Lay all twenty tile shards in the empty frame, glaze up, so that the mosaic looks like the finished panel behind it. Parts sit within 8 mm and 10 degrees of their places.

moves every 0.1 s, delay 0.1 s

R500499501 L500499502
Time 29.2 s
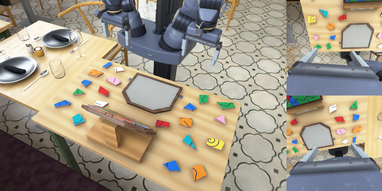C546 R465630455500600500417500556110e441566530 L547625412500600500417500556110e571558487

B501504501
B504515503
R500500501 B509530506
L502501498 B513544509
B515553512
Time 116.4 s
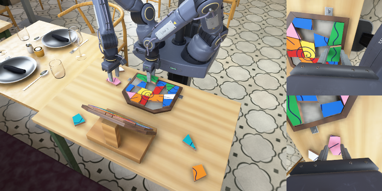C546 R454694463500600500441500419040e439576512 L505692460500600500545500589040e550574434

hold
R502500500
L501499500
hold
R501499501500500500519
L501503501
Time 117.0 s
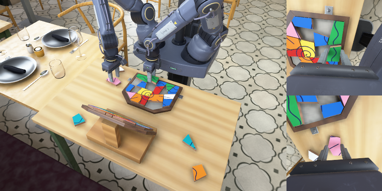C546 R455694463500600500441500419040e439576512 L505692460500600500545500589040e550574434

L501506501
R501500500 L501509500
L500509500
R501501500 L501508501
L501505501
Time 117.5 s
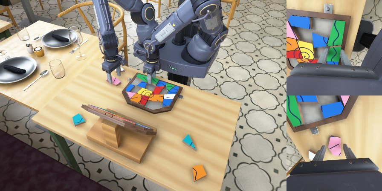C546 R455694463500600500441500419059e439576511 L505695460500600500545500589040e547576434

hold
R501500501 L500500500
R501503501
R501505501
R501506500
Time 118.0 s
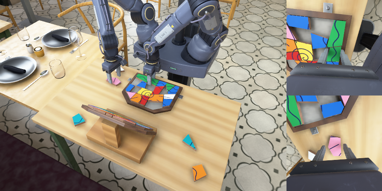C546 R455695463500600500441500419059e439577511 L505697460500600500545500589040e546577434

R501506500
R500505500
hold
R501501501
R501500501
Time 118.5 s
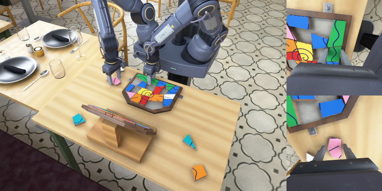C546 R455698463500600500441500419059e438578509 L505697460500600500545500589040e546577434

hold
hold
R501499500500500500460 L501500501500500501521
R501499500500500500460
R501499500500500500460
R501500501
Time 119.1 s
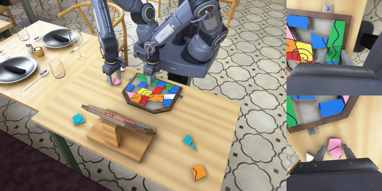C546 R455698463500600500441500419056e438578509 L505697460499600500545501589053e546577434

R501500501500500500460
R501500501500500500490
R501497501500500500490e498501503 L501497500
R501491501500500500490e499498507 L501492500
R502484500500501500500 L502486499
R504479498499504501500 L503482495500498500500
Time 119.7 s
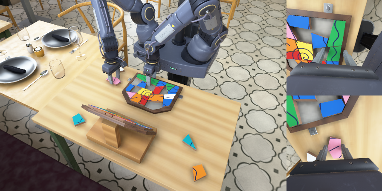C546 R455698463500600500441500419046e438578510 L505696460499600500545500589061e547576434

R508479493500511501500 L506482485500493500500
R515483486500522500500 L510486470500487500500
R523491480500532500500 L516492456500481500500e532498488
R528496476500540500500 L519497446500476500500
R531498473500544500500 L521499440500472500500
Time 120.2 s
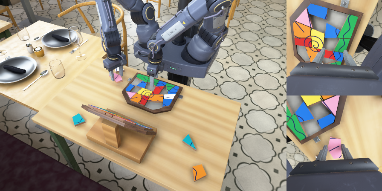C546 R460689458500600500420500440046e443573509 L509688448499600500529500596061e560572431

R532499472499547500500 L522500437500471500500
R532500473499547500500 L523499437500472500500
R532499473500546500500 L522499438500472500500
R531499473500546500500e526503473 L521499439500472500500
R532499472499547500500e528504473 L521500437499472499500
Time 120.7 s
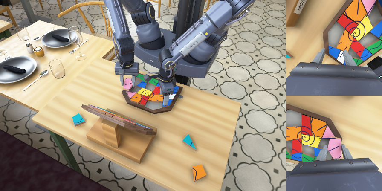C546 R474688444500600500400500509046e456573493 L519688419499600500485500599061e574574426

R531499473499546500500 L521500439499473499500
R530499474500546500500 L521499439499473500500
R531500474500547500500 L522499438500472500500
R530500474499546500500 L521500438500472500500
R528502475499543500500 L521500438499472500500
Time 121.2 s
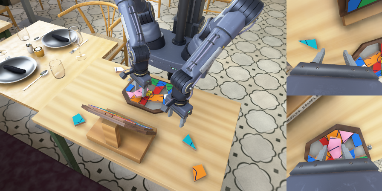C546 R492688428500600500447499585046e472575480 L530688382500600500435500576061e579580419

R524504479500537500500 L520499439499472500500
R520505483500530500500 L520499439499472500500e497532479
R514504488499522500500 L520502440500473500500
R510503492499515500500 L519505443499474500500
R505501497499508500500 L516508452499478500500
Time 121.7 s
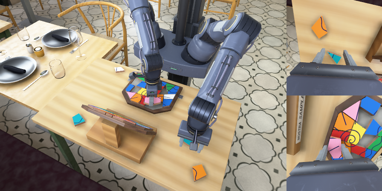C546 R504691417499600500506500600046e487579472 L541689349500600501406499534061e578595409

R501500500 L513509461499482500500
R500499501500501500500 L509509471499487500500
R500499501 L506506481499491500500
L503503490
L501501496499498499500
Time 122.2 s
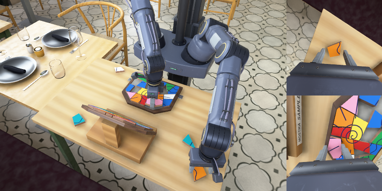C546 R505691416499600500514500599046e489579472 L546693331499600501400499506061e572614402

hold
hold
hold
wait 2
L499498502
R499499502 L499498503
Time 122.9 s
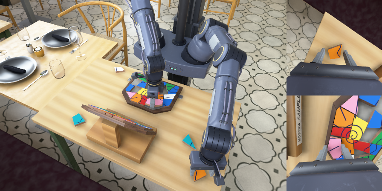C546 R505691416499600500514500599046e489580472 L547694329500600500400500503061e571616401

L499498503
hold
hold
R499502501 L500501502
R500505501 L500504502
R500507501 L500507502
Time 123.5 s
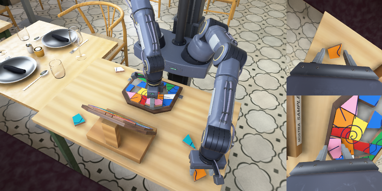C546 R505692416499600500513500599046e489580472 L547694329500600500400500503061e572616402

R500506501 L500508501
R499505502 L500506501
R499504502 L499503501
hold
R500500501
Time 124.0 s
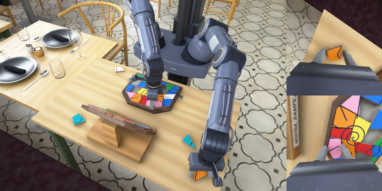C546 R505695416499600500513500599046e489581470 L547698329500600500400500503061e571618401

L500499502
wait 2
R500499501500499500513 L500498501500500500460
L500498501500501500460
L500499502500501500460
L500499502500500500460
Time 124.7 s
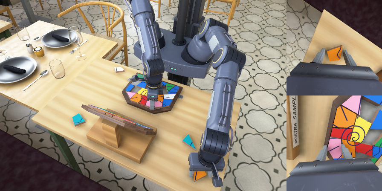C546 R505695416499600500513500599046e489581470 L547698329500600500400500503059e571618401

L500499502500500500490
L500499501500500500490
L500498501500500500490
R500495501 L499493502
R499491502 L499487503
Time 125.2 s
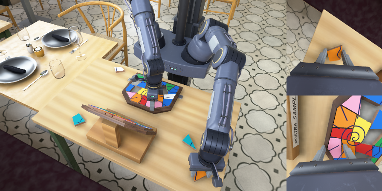C546 R505695416499600500513500599059e489581470 L547698329500600500400500503048e571618401

R498486504500498500500e492494506 L498480506500502500500
R495484509500493500500e487491509 L496477511500505500500
R487487519500482500500e481488514 L490481526500513500500
R479491531500471499500e474485519 L483486541500522500500
R472496541500461499500e467485523 L478492556500529500500
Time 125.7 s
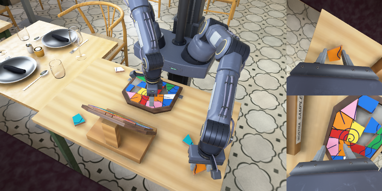C546 R504690418499600500506500600059e484577474 L546691332500600500400500508048e573608404

R468498547500455500500e463486527 L475496563500533501500
R467500549500453500500 L474499566500535501500
R468499548500454500500 L474499565501535500500
R467499548501454500500 L474499566501534499500
R467499548501453500500 L475500565500534500500e500482513
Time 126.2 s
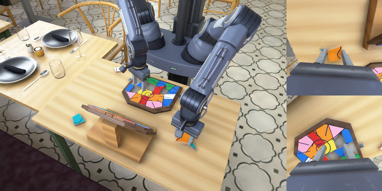C546 R487688443500600499430501572059e467570490 L533688365499600500424500565048e578587414

R468500548500453500500 L475499565500535500500e499486512
R469500548500453500500 L475499565500534500500
R468501548500453500500 L474499566501535500500
R470503545500456500500 L474499564501534500500
R473508541501460501500 L474500565501535500500
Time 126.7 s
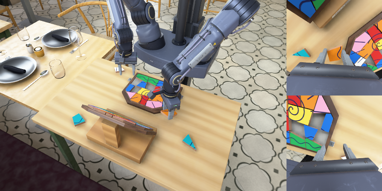C546 R471688468501600499400500496059e453567511 L520688399500600499477500597048e575578421

R477510535500466501500 L475500566500535500500
R483510527500474500500 L476500563500534500500
R488508519500482500500 L476501560500532500500
R493506510500489500500 L479503554500529500500
R497503505500495501500 L483505546500525500500
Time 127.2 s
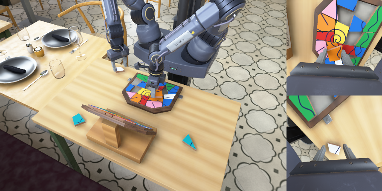C546 R460693484501600499417500444059e447567522 L507688432500600500538500593048e564576426

L487505536501519501500
L491504525501513501500
R501499500501500500500 L495502514500507500500
L498501507500503500500e495504498
R500499501500500500500 L500500502500501500500
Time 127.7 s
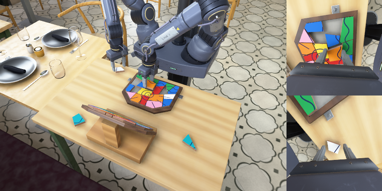C546 R459694486500600500420500440059e447567522 L501691449500600500565500576048e553578429

hold
hold
R501500500
hold
hold
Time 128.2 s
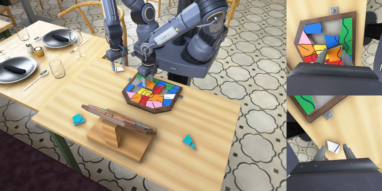C546 R459694486500600500420500440059e447567522 L500691449500600500565500576048e553579428

hold
R502499500 L501499500
L502500499
hold
hold
hold
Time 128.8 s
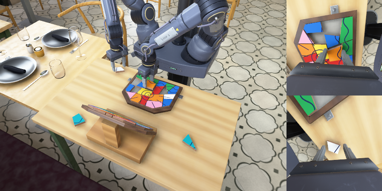C546 R459694485500600500420500440059e447567522 L501691449500600500565500576048e553579428

R501502500 L500502501
R502505500 L500504502
R501507500 L501507502
R501508501 L501507501
R501506501 L501506500
R501504501 L501504500
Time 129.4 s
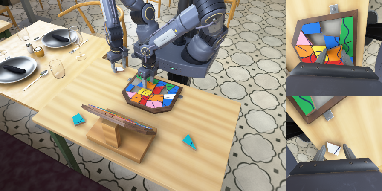C546 R459697485500600500420500440059e445569519 L501694449500600500565500576048e551580427

hold
hold
R501500500
hold
hold
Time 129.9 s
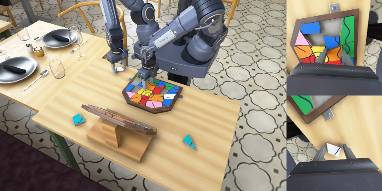C546 R459698485500600500420500440059e445570518 L501695449500600500565500576048e551580427

R501499501500500500460 L501499501500500500510
R501499501500500500460 L501499501500500500507
R501499501500500500460
hold
R501499500500500500460
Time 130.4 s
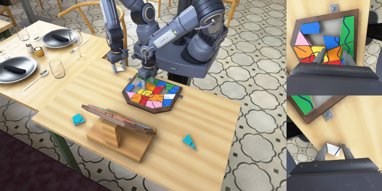C546 R459698485500600500420500440052e445570518 L501695449500600500565500576058e551580427

R501499500500500500490
R500499500500500500490
R500494501500500500490 L501496500
R501487500 L501491500
R502480499500503501500 L502486497
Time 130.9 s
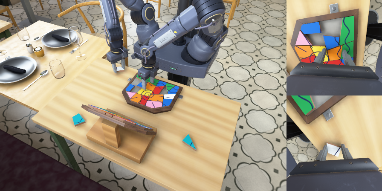C546 R459697486501600500420501440045e445569519 L501694449500600500565500576055e551580427

R504478496500507501500 L505485491500502500500
R508482489500517500500 L512487478500505500500
R511488482500529500500 L518491465500508500500
R514494477500538500500 L524496454500510501500
R516498474500543500500e504502476 L527499447500511501500
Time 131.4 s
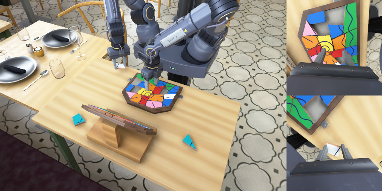C546 R462689481500600500408500461045e450565523 L505688441500600500570500571055e561578425

R517499472499546500500 L530500444500512500500
R516500472499546500500 L529500445500512500500
R516500473499548500500 L529499444499512500500
R517500473500548500500 L529499444499512500500
R516499473500546500500 L527499446499512500500
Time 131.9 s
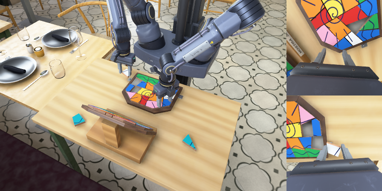C546 R470688465500600500412500548045e455566509 L520688409499600501584500554055e580581419

R516499472500546500500 L528500444499513500500e525517489
R516500473499546500500 L528501445499513500500
R515501475499544500500 L527504449500511500500
R514503478500540500500 L524507454500510500500
R512505481500534500500e515506480 L520510460499509500500
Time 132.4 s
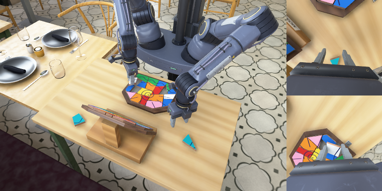C546 R478689451500600500475500597045e465566496 L534689380499600501594500535055e592589413

R508505486500525500500 L515510470499507500500
R505504490499518500500 L510509479499505500500
R503502495499510500500 L505505489
R502501499500505500500 L502502496
R501500500500502500500
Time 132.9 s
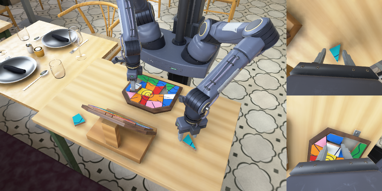C546 R482691445500600500510500600045e471568489 L540694368499600500597501526055e595597409

L500499501
hold
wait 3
R499499502 L499499501
R498499502
hold
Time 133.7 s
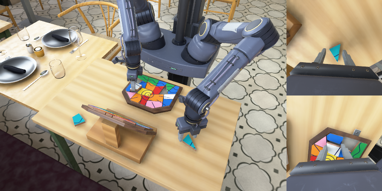C546 R482691445500600500511500599045e472568489 L540694367499600500597501526055e595597409

hold
hold
R500502501 L499501502500501500500
R500505501 L499504502
R500507501 L500507501
R500507501 L500507501
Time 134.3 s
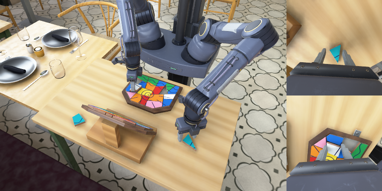C546 R481693445500600500511500599045e472569488 L539695368499600500597501525055e594597409

R500506501 L500506501
R500504501 L500504501
hold
R500500501
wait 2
R500499501500501500526 L500499501500500500460
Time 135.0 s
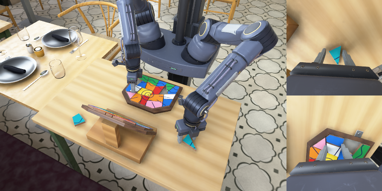C546 R482695445500600500511500599045e472570486 L540698368499600500597501525055e594599408

L500499501500500500460
L500499501500500500460
hold
L500499501500500500460
L500499501500500500462
